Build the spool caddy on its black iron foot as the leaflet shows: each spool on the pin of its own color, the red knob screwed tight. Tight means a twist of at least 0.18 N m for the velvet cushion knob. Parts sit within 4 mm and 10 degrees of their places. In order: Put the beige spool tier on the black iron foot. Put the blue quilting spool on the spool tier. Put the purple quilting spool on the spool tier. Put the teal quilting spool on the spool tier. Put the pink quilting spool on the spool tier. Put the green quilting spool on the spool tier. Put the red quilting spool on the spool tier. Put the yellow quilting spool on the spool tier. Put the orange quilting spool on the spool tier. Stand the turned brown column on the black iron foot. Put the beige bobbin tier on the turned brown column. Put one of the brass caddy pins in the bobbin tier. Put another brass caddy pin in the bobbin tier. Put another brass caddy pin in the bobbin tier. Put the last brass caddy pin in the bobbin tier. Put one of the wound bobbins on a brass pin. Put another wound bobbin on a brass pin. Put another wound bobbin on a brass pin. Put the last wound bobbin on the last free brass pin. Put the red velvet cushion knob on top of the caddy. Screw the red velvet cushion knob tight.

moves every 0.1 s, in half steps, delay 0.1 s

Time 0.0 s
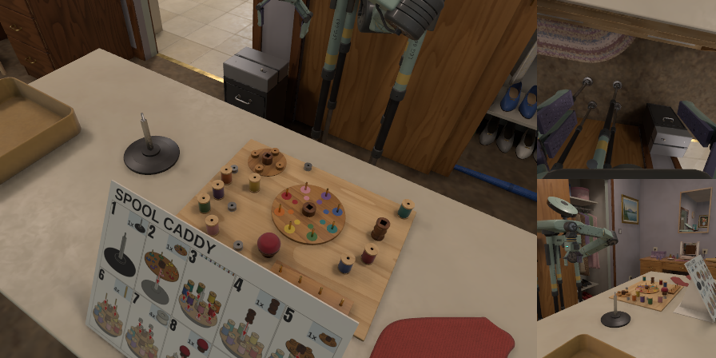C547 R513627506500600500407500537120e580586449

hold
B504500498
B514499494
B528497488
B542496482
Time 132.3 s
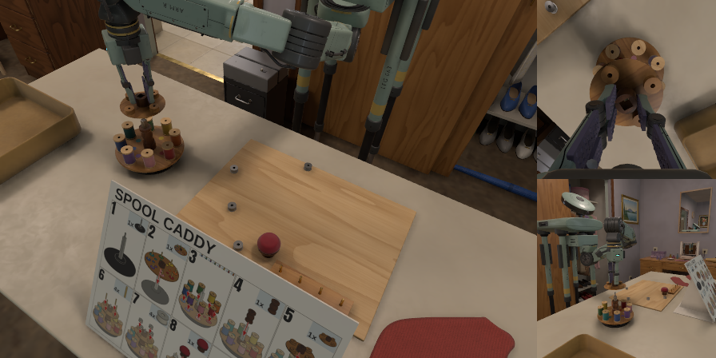C547 R428632426500600500410500455026e515588413

hold
R502506499
hold
hold
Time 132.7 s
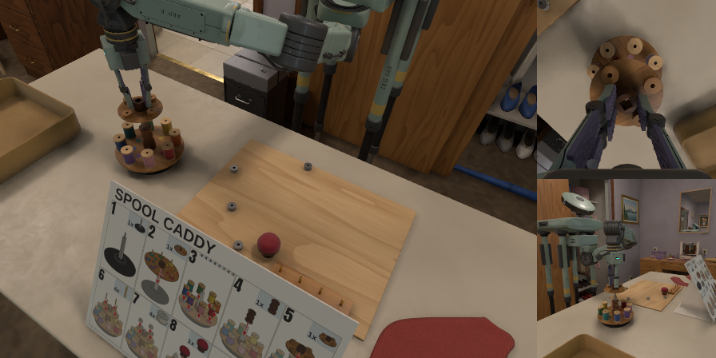C547 R428634426500600500411500455026e516588413

hold
R500502500
R500504500500502500500
R500508500
R500510500
R500512500
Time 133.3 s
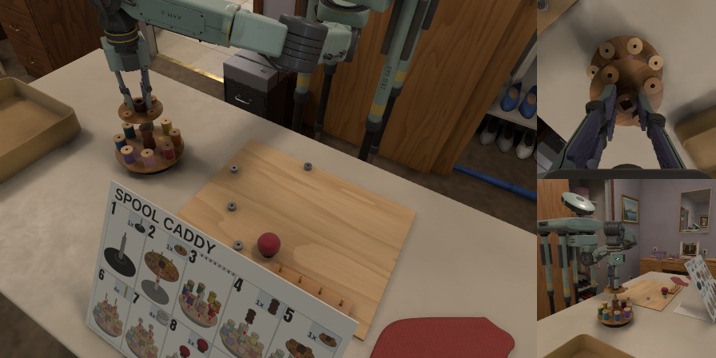C547 R428635426500600500410500456026e516589412

R500512500
R500510500
R500510500
R500510500
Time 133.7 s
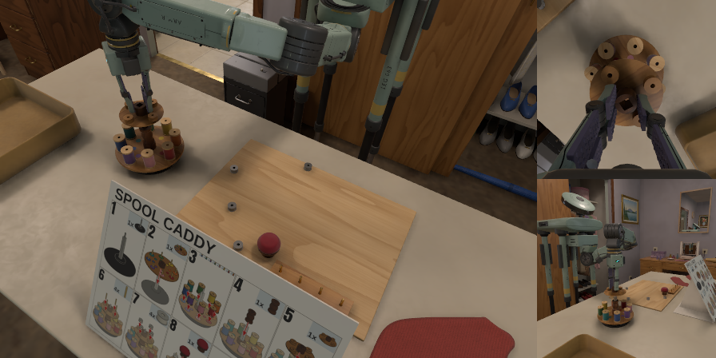C547 R427637426500600500410500456026e516590412

R500510500
R500510500
R500510500
R500512500
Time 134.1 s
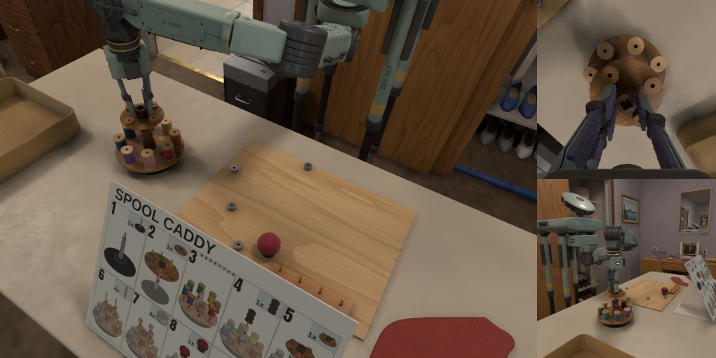C547 R428640426500600500410500456026e516591411

R500512500
R500510500
R501510502
R501510502
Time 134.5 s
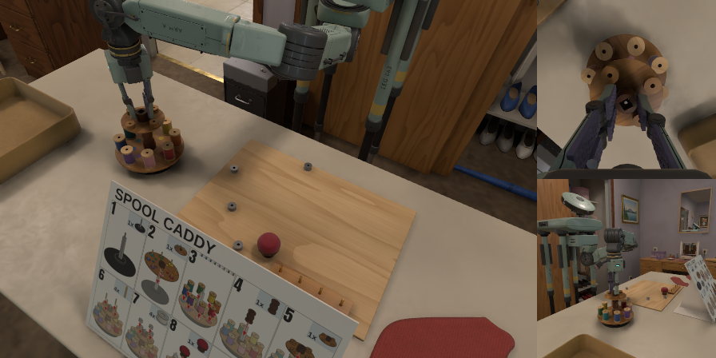C547 R427642426500600500410500456026e516592411

R500510500
R500510500
R500510500
R500510500
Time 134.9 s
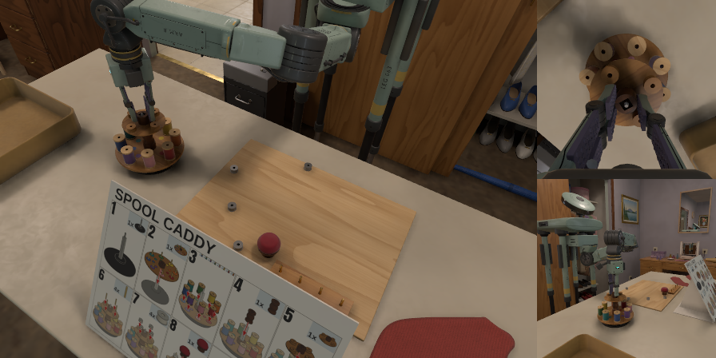C547 R428644426500600500410500456026e516593410

R500510500
R500512500
R500512500
hold
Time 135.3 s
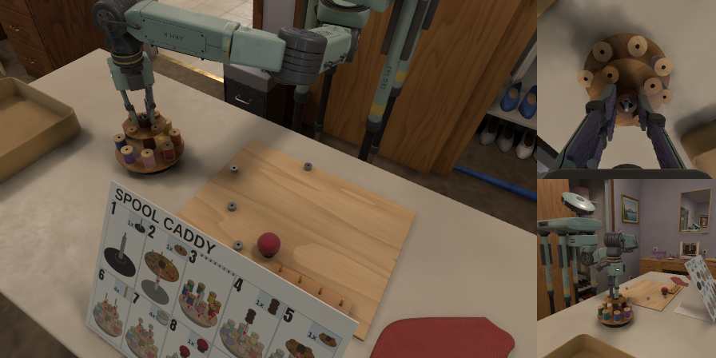C547 R428647426500600500410500456026e516594410

hold
R500502500500500500511
hold
hold
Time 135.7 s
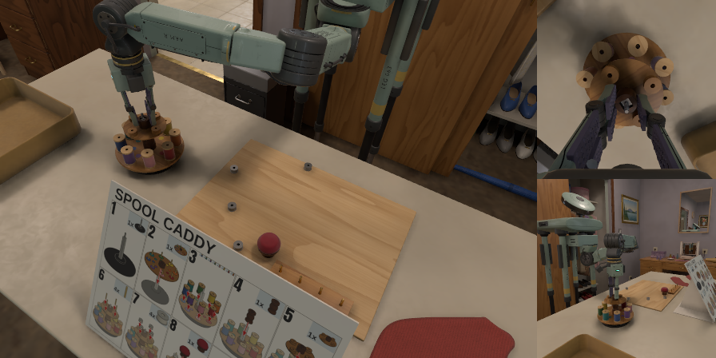C547 R428647426500600500410500456030e516595410

hold
hold
hold
R505484494
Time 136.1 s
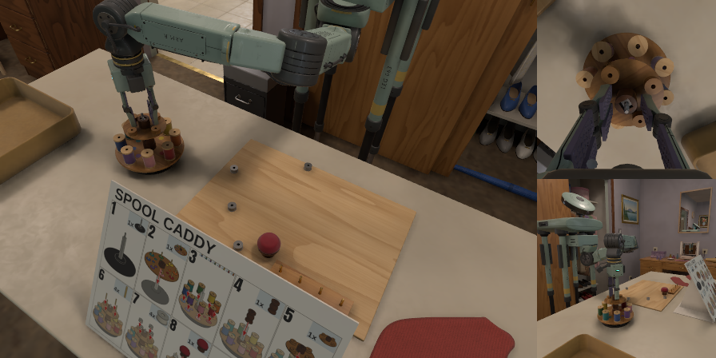C547 R428647426500600500410500456037e516595410

R516468484500500500483
R537464462500502500500
R556474441500504500500
R568490427500506500500
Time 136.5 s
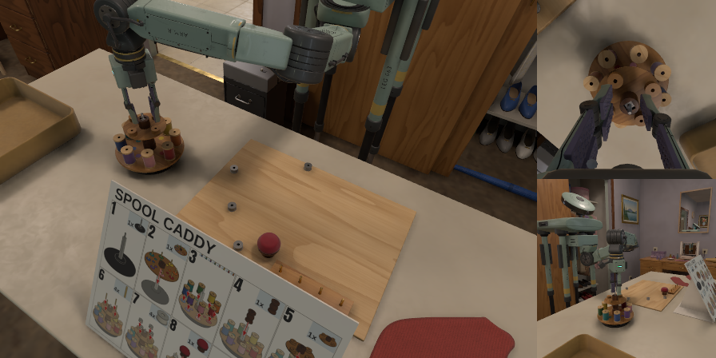C547 R433642421500600500410500457030e524592408

R571502423500506500500
R572512422502508499500
R572514425502508499500
R573516424499506498500
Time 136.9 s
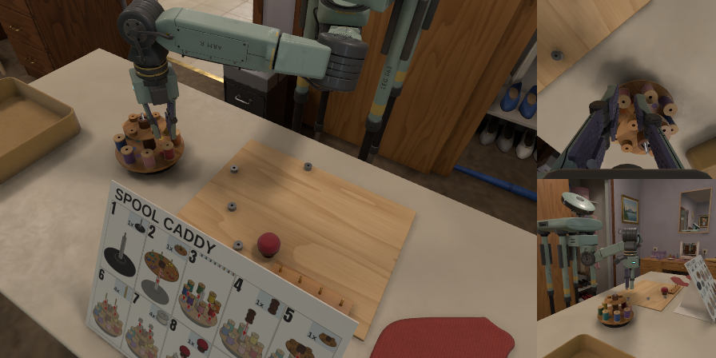C547 R451643402500600501407500463020e540594403

R573516424499506498500
R572518425499508498500
R570518426500508500500
R572518425500508500500
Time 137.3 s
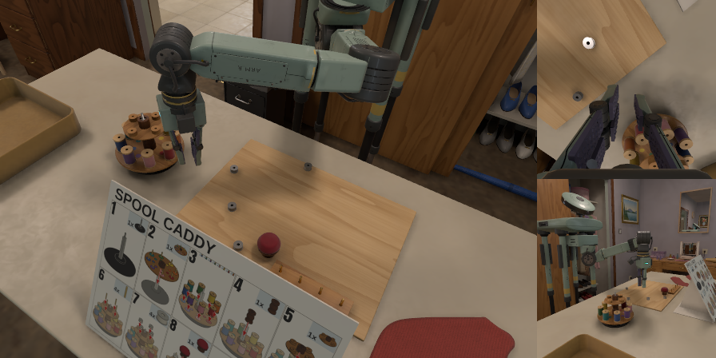C547 R464646388500600500406500467020e555598402

R572516425500508500500
R572516425499508498500
R572518422499508498500
R572516425499506498500
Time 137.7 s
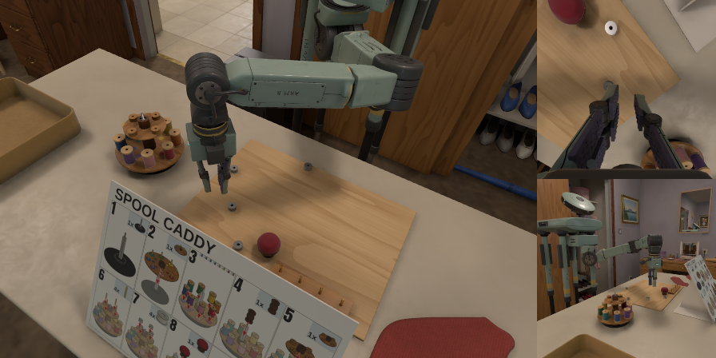C547 R482650370500600500404500474020e566602402

R575518422500506500500
R572518425500506500500
R572520425499506498500
R572520425499506498500
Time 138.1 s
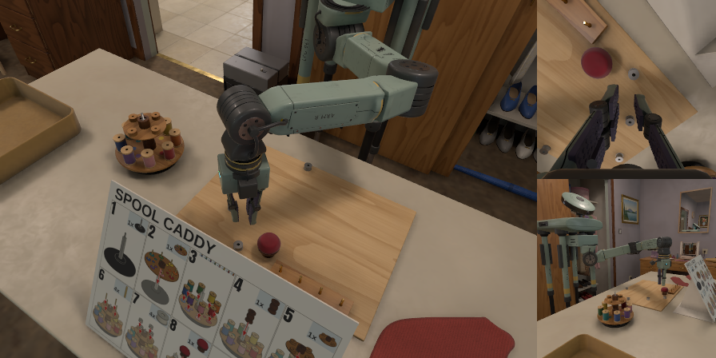C547 R496653356500600501403500477020e573605403

R568522427498506501500
R558524440498506501500
R547526452
R525524470
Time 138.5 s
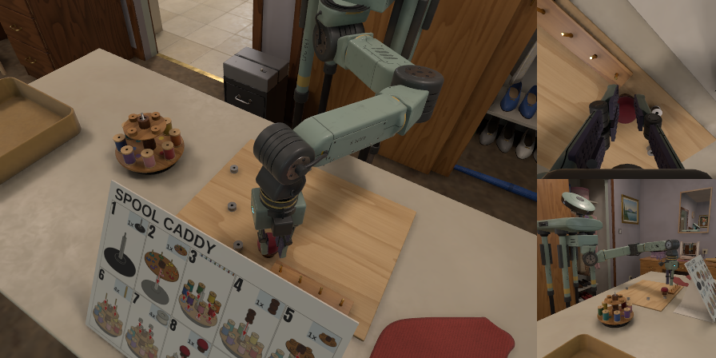C547 R510658341500600501402500482020e575609403

R511522485
R504514495499500498500
hold
hold
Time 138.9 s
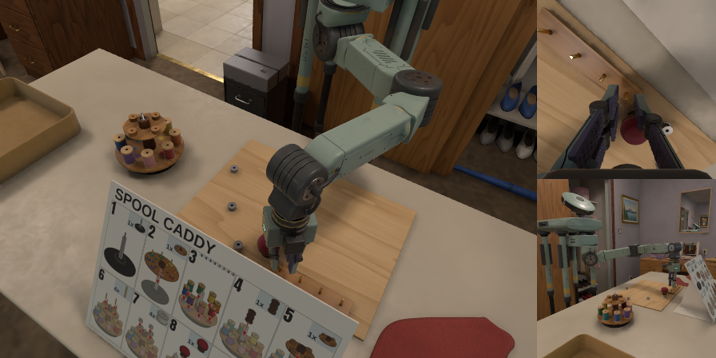C547 R513662338500600500402500482020e575610402

hold
hold
R500514500
R500526500
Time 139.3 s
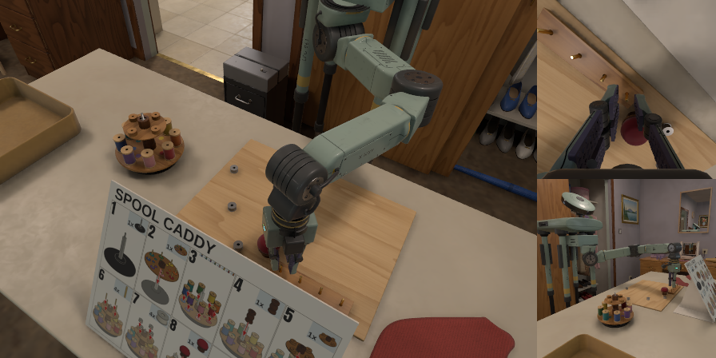C547 R512663338500600500402500482020e575610402

R500530500
R500524500
R500514500
hold
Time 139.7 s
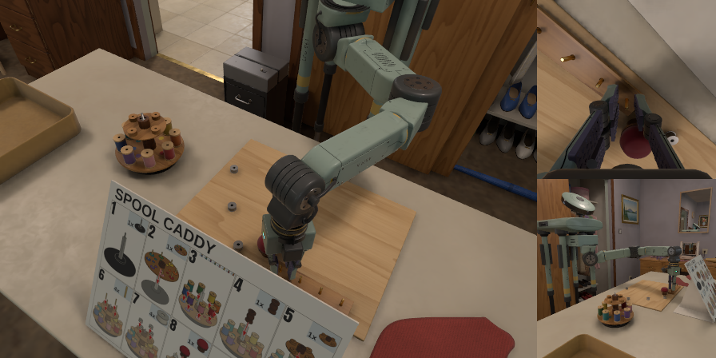C547 R512668338500600500402500482020e576613402

hold
R500500500500500500480
hold
hold
hold
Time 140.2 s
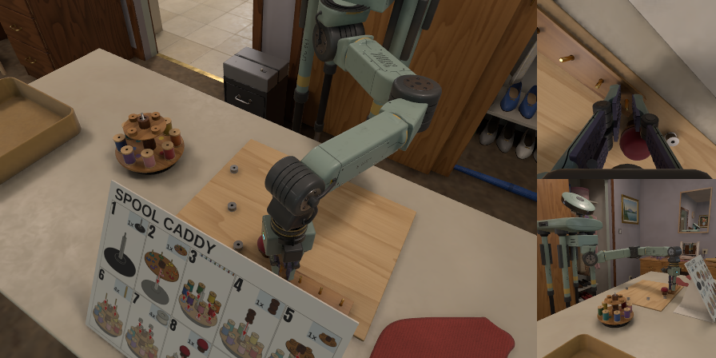C547 R512668338500600500402500482006e576613402

hold
hold
hold
hold
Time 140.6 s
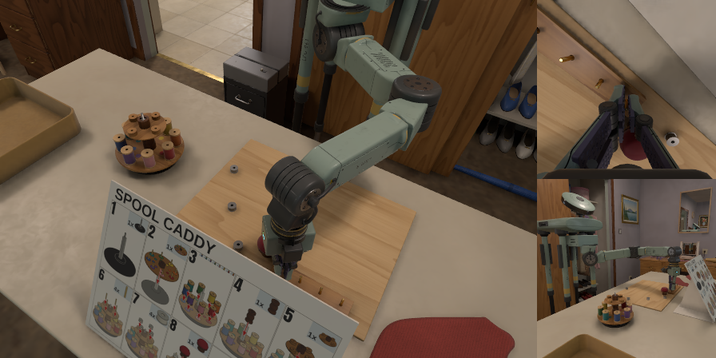C547 R512668338500600500402500482004e576613402

hold
hold
R500478500
R497454502
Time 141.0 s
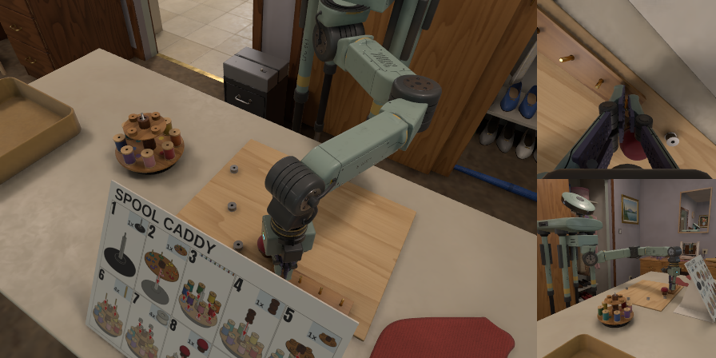C547 R513667338500600500402500482003e576612402

R485430513500502500500
R468420528500504500500
R450430543500506500500
R434442559500508500500
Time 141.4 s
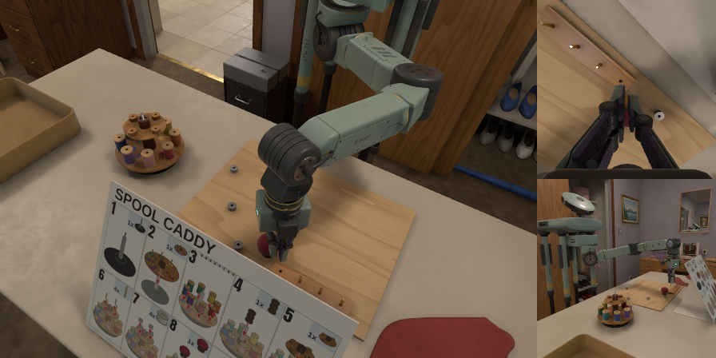C547 R506651344500600500401500485003e573604403

R423460567500508500500
R419470572500508500500
R419482572503508500500
R419486572503508500500
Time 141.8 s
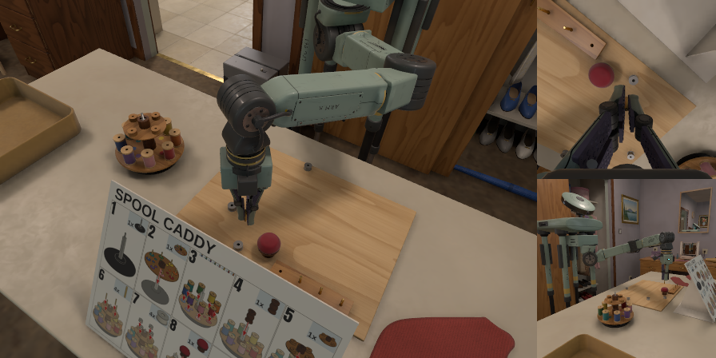C547 R489644359500600499400500491003e566600402

R418486571501508502500
R419486569500508500500
R417486573500508500500
R417488573500510500500
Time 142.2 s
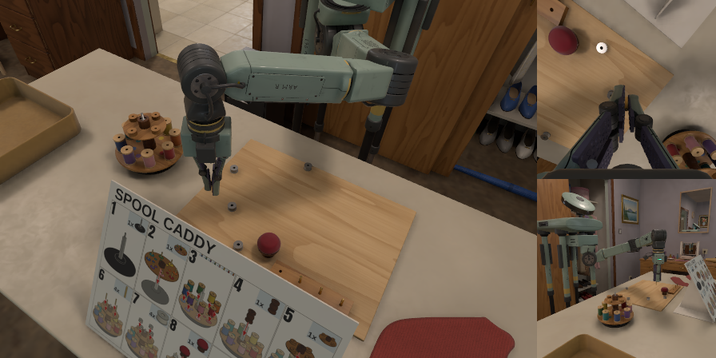C547 R471642374500600500400500497003e555597402

R419488569501510502500
R419488569501508502500
R417486573501508502500
R419486572500508500500
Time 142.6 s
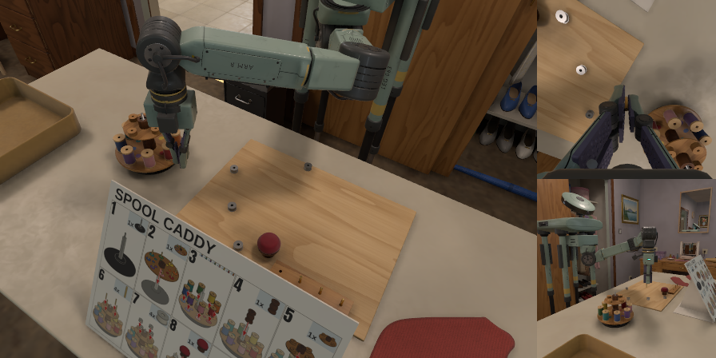C547 R453639389500600500400500503003e541595403

R417488573500508500500
R419490572500508500500
R419490572501508502500
R421492568500506503500
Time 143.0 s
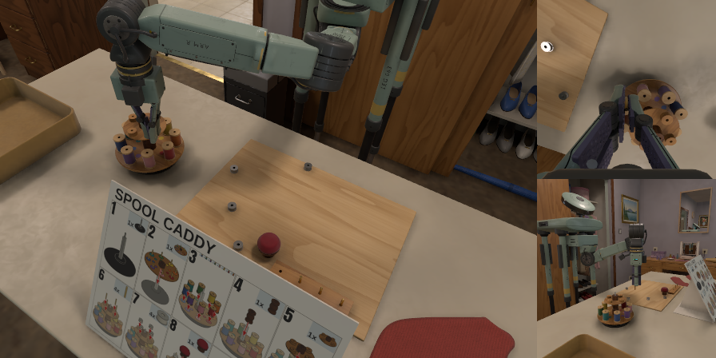C547 R435636405501600500400501509003e523594407

R432498560498504501500
R444506549500504500500
R464514533
R480518517
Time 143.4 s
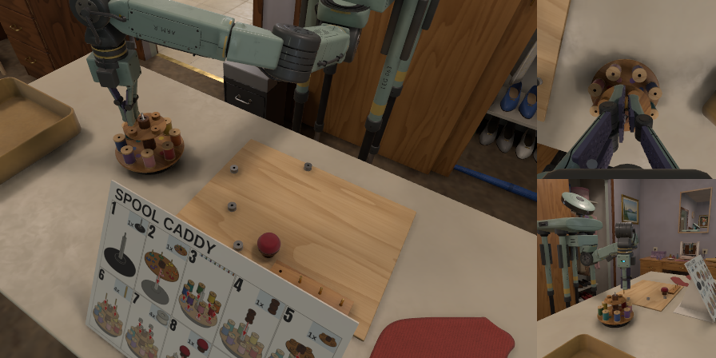C547 R423637416501600500401501512003e511594412

R492512506
hold
hold
hold
R500502500
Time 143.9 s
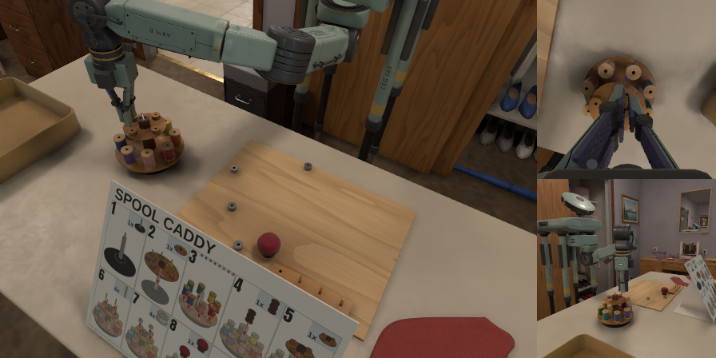C547 R422639416500600500401500512003e511595413

R498508501
R498510501
R498508501
R500506500
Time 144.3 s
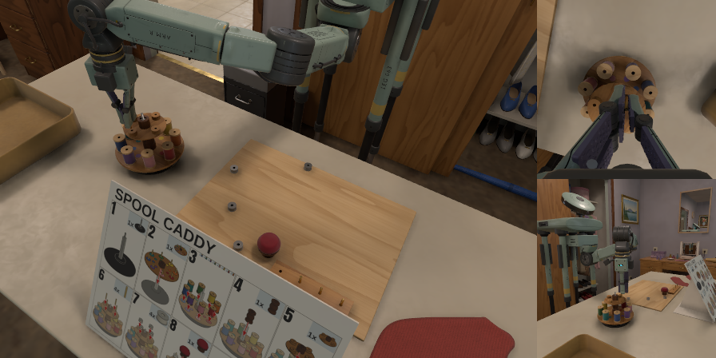C547 R422640417500600500401500512003e511596412

R501508502
R502508499
R500506500
R500504500
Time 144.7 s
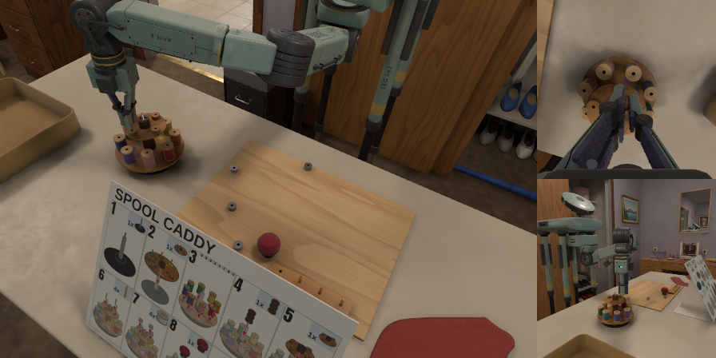C547 R422642417500600500401500512003e511596412

R500504500
R500504500
R500504500
R500506500
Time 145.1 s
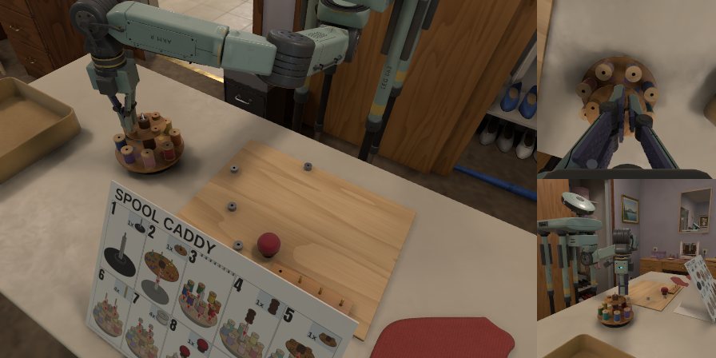C547 R422643417500600500401500512003e511597412

R500508500
R500508500
R500508500
R500506500
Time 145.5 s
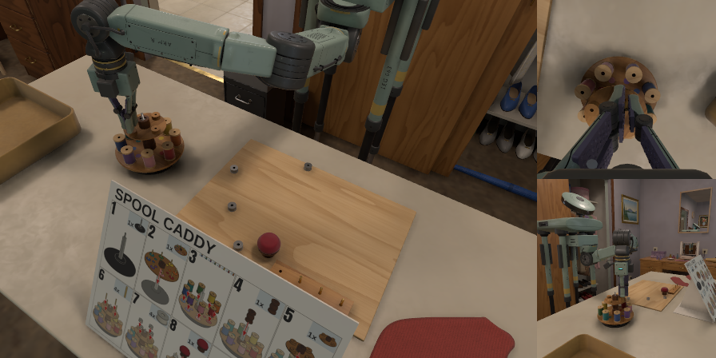C547 R422644417500600500401500512003e511597411

hold
hold
hold
R500500500498500501510
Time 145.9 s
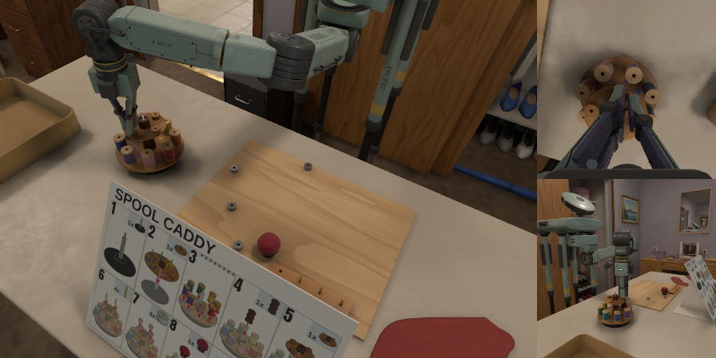C547 R422645417500600500401500512003e511598411

hold
hold
hold
hold
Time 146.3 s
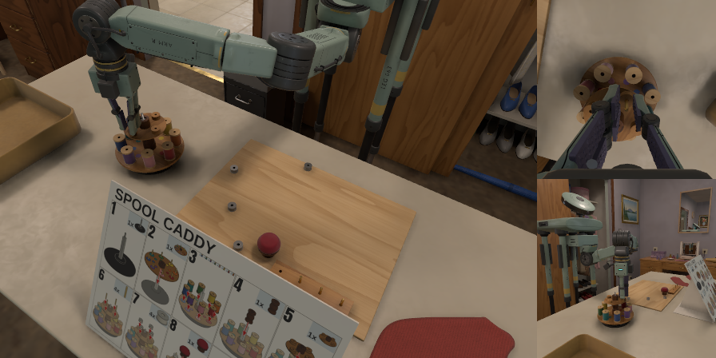C547 R422645417500600499401500512016e511597411

hold
hold
hold
R502480499500498500500
R507460495500496500504
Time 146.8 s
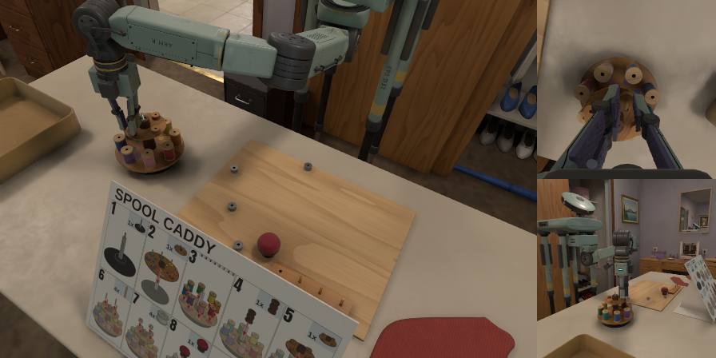C547 R422645417500600499401500512016e511597411

R520454483501490502500
R538466468502484499500
R559490451502480499500
R574510438500476500500
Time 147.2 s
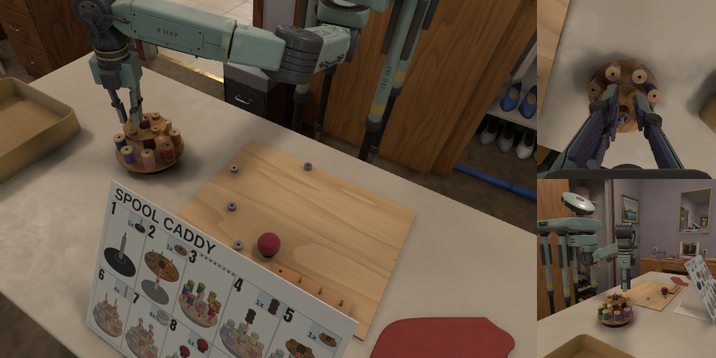C547 R428636412500600500400500503020e519593409

R582518432500472500500
R585520430500470500500
R582518432502470499500
R581518431502468499500e577500487
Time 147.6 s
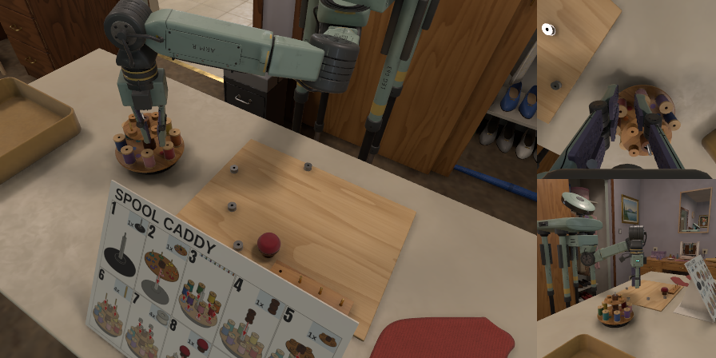C547 R448641396499600500402499479020e537595404

R582518429500468500500
R585518430499468498500
R585520430500466497500
R582520432502466499500
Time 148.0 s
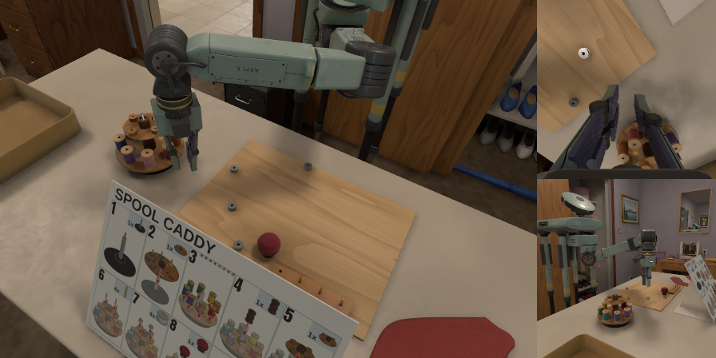C547 R464644382500600500409499459020e553596402

R582518432500466500500
R585518430500466500500
R584518431500466500500
R584520428499466498500
